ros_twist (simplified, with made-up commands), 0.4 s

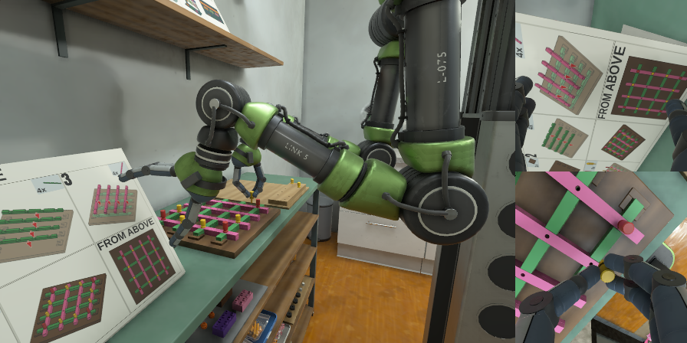R 450 -69 99, -7 -7 -100, -73 -68 10, 3, tips 0 -8 145, 12 12 147, -12 11 146. L 471 302 166, 81 17 -56, -55 -12 -83, 126, tips 0 75 145, 12 -74 147, -12 -74 147. Base. Camera 100 659 336, 40 -89 -21, -91 -41 0

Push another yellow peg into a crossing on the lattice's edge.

right_twist: {linear: {x: 0.000, y: 0.022, z: -0.042}, angular: {x: 0.00, y: 0.00, z: 0.00}}
right_gripper: {position: 0.000}
right_thumb: {thumb_x: 0.000, thumb_y: 0.000, thumb_z: 0.000}
right_index: {index_x: 0.000, index_y: 0.000, index_z: 0.000}
right_middle: {middle_x: 0.000, middle_y: 0.000, middle_z: 0.000}
left_twist: {linear: {x: 0.000, y: 0.001, z: 0.000}, angular: {x: 0.00, y: 0.00, z: 0.00}}
left_gripper: {position: 0.126}
left_thumb: {thumb_x: 0.000, thumb_y: 0.000, thumb_z: 0.000}
left_index: {index_x: 0.000, index_y: 0.000, index_z: 0.000}
left_middle: {middle_x: 0.000, middle_y: 0.000, middle_z: 0.000}
cmd_vel: {linear: {x: 0.000, y: 0.000}, angular: {z: 0.000}}
